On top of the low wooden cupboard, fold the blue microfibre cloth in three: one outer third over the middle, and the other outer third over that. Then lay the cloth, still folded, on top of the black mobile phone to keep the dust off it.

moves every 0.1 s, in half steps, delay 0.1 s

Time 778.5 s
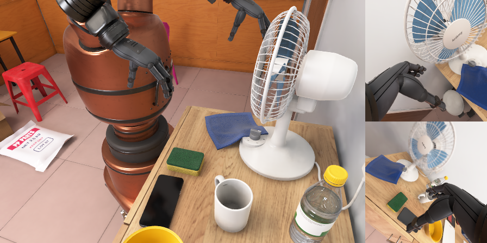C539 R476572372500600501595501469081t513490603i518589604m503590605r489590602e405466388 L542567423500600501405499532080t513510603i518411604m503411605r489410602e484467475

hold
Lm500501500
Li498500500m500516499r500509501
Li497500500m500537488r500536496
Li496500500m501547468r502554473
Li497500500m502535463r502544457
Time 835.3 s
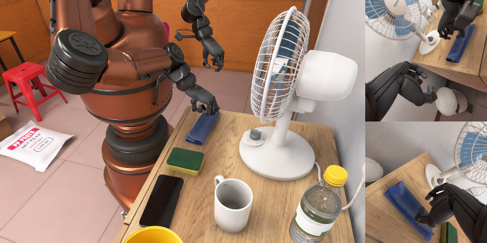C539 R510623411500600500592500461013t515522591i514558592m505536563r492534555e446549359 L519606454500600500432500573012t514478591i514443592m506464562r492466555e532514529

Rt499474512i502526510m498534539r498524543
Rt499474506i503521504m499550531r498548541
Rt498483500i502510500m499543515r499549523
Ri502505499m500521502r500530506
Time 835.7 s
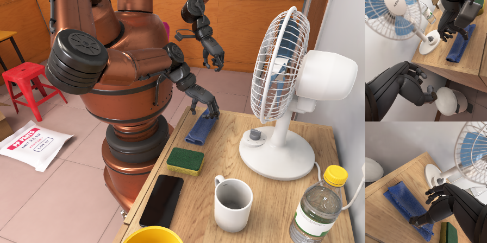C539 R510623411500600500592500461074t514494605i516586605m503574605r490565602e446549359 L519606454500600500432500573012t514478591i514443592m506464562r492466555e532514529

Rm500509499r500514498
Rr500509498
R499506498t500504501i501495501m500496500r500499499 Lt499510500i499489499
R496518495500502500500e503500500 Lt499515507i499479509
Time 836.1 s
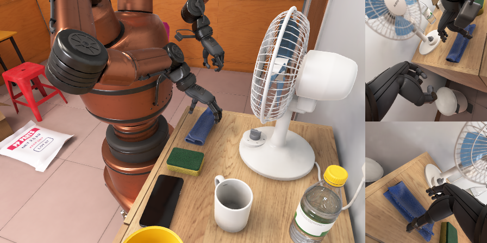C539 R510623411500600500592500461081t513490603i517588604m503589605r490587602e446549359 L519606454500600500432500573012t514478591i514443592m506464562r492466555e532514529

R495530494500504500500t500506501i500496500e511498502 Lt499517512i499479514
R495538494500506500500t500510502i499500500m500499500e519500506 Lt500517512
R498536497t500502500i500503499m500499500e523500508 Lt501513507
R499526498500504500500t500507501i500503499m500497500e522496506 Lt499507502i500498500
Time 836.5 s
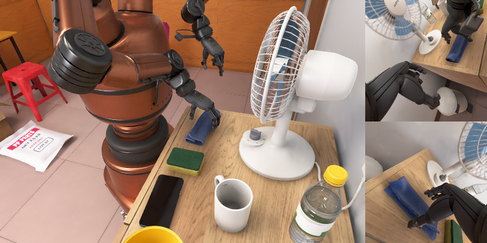C539 R509629409500600500591500458073t513497605i517580607m503583605r490583602e448550360 L519606454500600500432500573043t513497602i513419605m506464562r492466555e532514529

R500514500t500515501i500496501m500494500e515496504
Rt499500500i500504499m500499500e507498502
Rt500492499i501504498m500502500
Ri501504498
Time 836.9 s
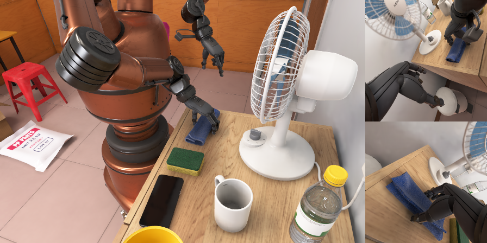C539 R509632409500600500590500457063t512505606i517580607m503580605r490583603e451549361 L519606454500600500432500573051t512504604i513417605m506464562r492466555e532514529

Rt500494499i500502499
Rt501505499i500506498m500492500r500494500
Rt502515500i501502499m500488500r499487501
Rt503523501i501490502m500489501r499487501
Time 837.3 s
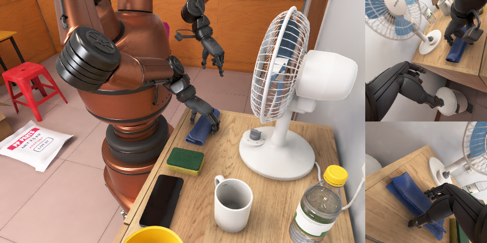C539 R509632409500600500590500457070t513498605i517580607m503581605r490582603e451549361 L519606454500600500432500573051t512504604i513417605m506464562r492466555e532514529

Rt503521500m500491501r499487500
Rm500491500r500488499
Ri500498500m500490500r501489499
Rm500490499
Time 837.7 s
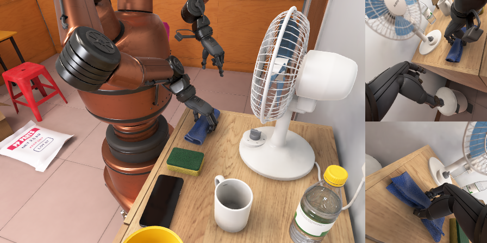C539 R509632409500600500590500457035t516521605i518570609m503567606r489565603e451549361 L519606454500600500432500573051t512504604i513417605m506464562r492466555e532514529

hold
hold
hold
hold
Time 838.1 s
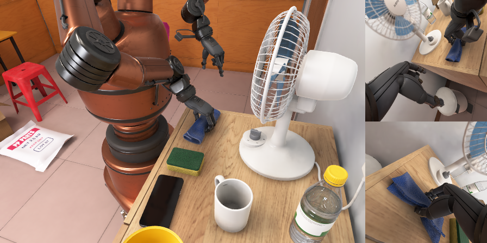C539 R509632409500600500590500457026t517524605i518566609m503558605r490558602e451549361 L519606454500600500432500573051t512504604i513417605m506464562r492466555e532514529

R498486501e493500498
R498468501e482498493
R499450498e484480489
R498436494
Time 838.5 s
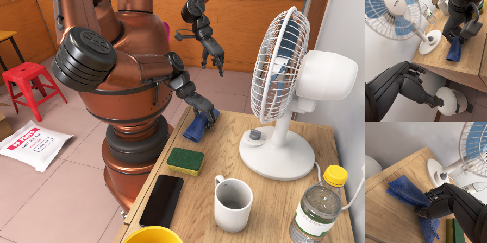C539 R509628409500600500590500457026t517524605i518566609m503557605r490558602e450549360 L519606454500600500432500573051t512504604i513417605m506464562r492466555e532514529

R491426482500498500500
R481422461500494500500
R470438435500490500500e417418475
R461462414500490500500e387436482 Le500502500
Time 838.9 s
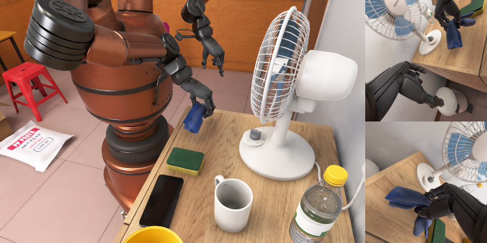C539 R505611401500600499592500460026t517524605i518567609m503557605r490558602e439531355 L520606454500600500432500573051t512504604i513417605m506464562r492466555e532514529

R456480403500490500500e390436492
R456490401500488500500e402432503
R457496402500488500500
R456500401500490500500
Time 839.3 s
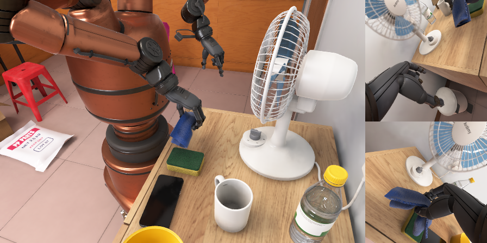C539 R496608379500600500595500468026t517524605i518567609m503557605r490558602e417517355 L519606454500600500432500573051t512504604i513417605m506464562r492466555e532515529

R456504401500490500500
R457506402500488500500
R456510403500488500500
R457512405500490500500
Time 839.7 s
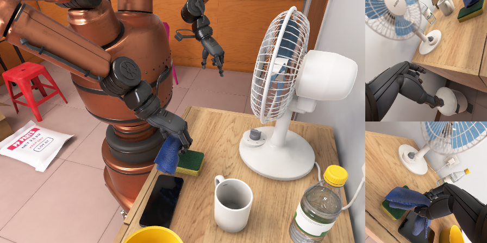C539 R488609360500600500597500475026t517524605i518567609m503557605r490558602e410509358 L519606454500600500432500573051t512504604i513417605m506464562r492466555e532514529

R462518416500490500500
R470524433500490500500
R477526449500492500500
R484524465500494500500
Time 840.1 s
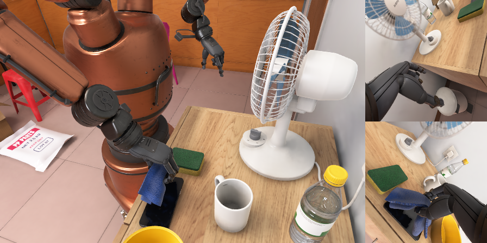C539 R480615342500600500599500483026t517524605i518568609m503557605r490558602e408509358 L519606454500600500432500573051t512504604i513417605m506464562r492466555e532515529

R491514482
hold
R500500500498500501500
hold
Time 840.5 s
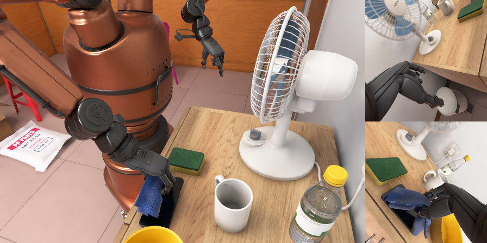C539 R479617340500600500599500484027t517524605i518568609m503557605r490558602e408511358 L519606454500600500432500573051t512504604i513417605m506464562r492466555e532514529

hold
hold
hold
hold
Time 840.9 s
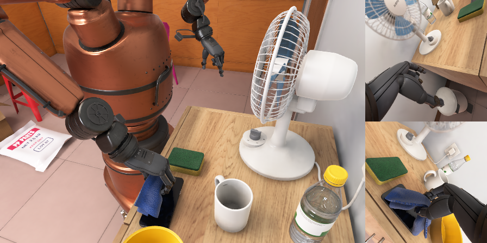C539 R479617340500600499599500484027t517524605i518568609m503557605r490558602e409511358 L519606454500600500432500573051t512504604i513417605m506464562r492466555e532514529

hold
R508510501
R516524501502498499500
R513534500
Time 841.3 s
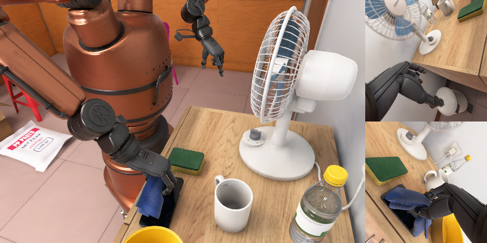C539 R480619340500600500599500485027t517524605i518568609m503557605r490558602e410513357 L519606454500600500432500573051t512504604i513417605m506464562r492466555e532514529

R507536500
R503530500
R501522502
hold
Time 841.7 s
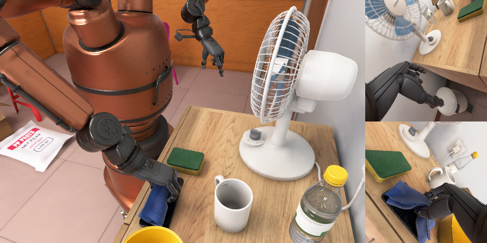C539 R481625340500600500599500485027t517524605i518568609m503557605r490558602e411519356 L519606454500600500432500573051t512504604i513417605m506464562r492466555e532514529

R500502500
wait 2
Rt499494500i499506499m500507500r500508500
Rt497481500m500510501r500512501
Rt497477499m500510501r500512501
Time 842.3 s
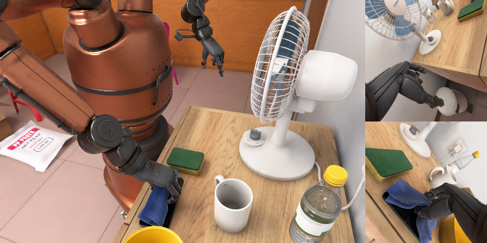C539 R481626340500600500599500485029t516523605i518569609m503559605r490560602e411520356 L519606454500600500432500573051t512504604i513417605m506464562r492466555e532514529

Ri500506499m500510500r500512500
Rt499491499m500510499r500510499
Ri500506499m500509499
Ri500506499m500507499
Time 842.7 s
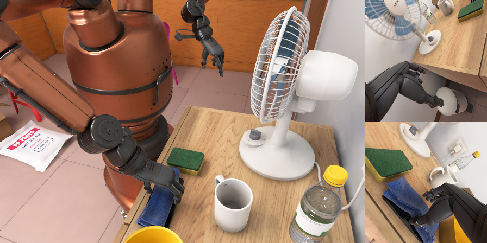C539 R481626340500600500599500485058t514501604i517571608m503572606r490575603e411520356 L519606454500600500432500573051t512504604i513417605m506464562r492466555e532514529

hold
Ri500506499m500502500
Ri501506499
Ri501506499
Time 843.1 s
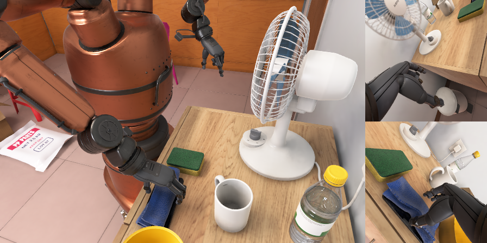C539 R481626340500600500599500485064t513500604i517574608m503579605r490578602e411520356 L519606454500600500432500573051t512504604i513417605m506464562r492466555e532514529

Ri500506499
R500498500t499507500i500505498m500494500r500495500
R500486500t499513500i500496498m500488500r500489500
R500472500t499513500m500488500r500489500
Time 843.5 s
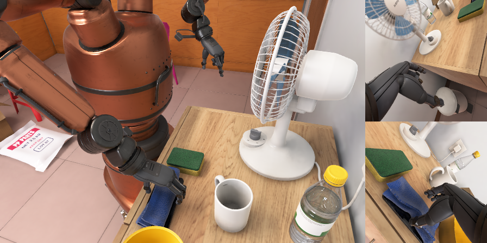C539 R481626340500600500599500485063t513503604i517580607m503576605r490576602e411519356 L519606454500600500432500573051t512504604i513417605m506464562r492466555e532515529

R498466501t500512500m500488500r500488500
R498468501t500511500i500493499m500489500r500489500
R500478500i500488500m500495500r500495500
R500488500t500502500i500488500m500495500r500495500
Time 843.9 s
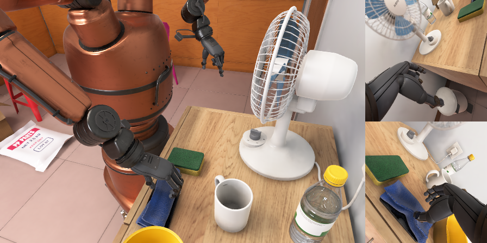C539 R481620340500600500599500485039t512516604i518574605m503562605r490563602e411514356 L519606454500600500432500573051t512504604i513417605m506464562r492466555e532514529

R497500500t500502500i500489500r500498500
R494510502t501506499i500498500m500496500
R496522501t500501500i500496500m500499500
R497530500t501508498i500494499m500498499
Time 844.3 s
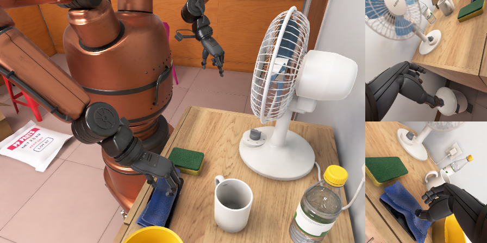C539 R481620340500600500599500485024t513523604i518561605m503557605r490559602e410515356 L519606454500600500432500573051t512504604i513417605m506464562r492466555e532514529

R500532500t500498500i500497500m500501500
R500528500
R498522501
R498516501
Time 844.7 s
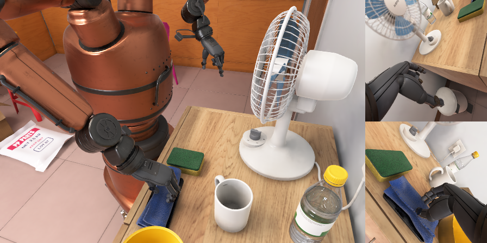C539 R481627340500600500599500485023t513522604i518557605m503557605r490559602e410521356 L519606454500600500432500573051t512504604i513417605m506464562r492466555e532514529

R500502500
R500484500
R500466500t500499501
R500452500
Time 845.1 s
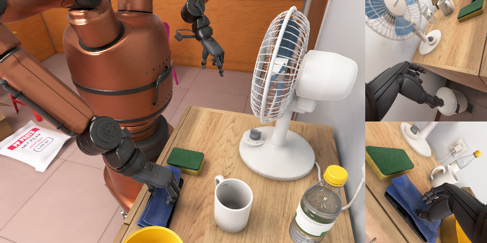C539 R481627340500600500599500485024t513521604i518557605m503557605r490559602e410521356 L519606454500600500432500573051t512504604i513417605m506464562r492466555e532514529

R496436501
R490428503
R481428504
R474434505500498500500
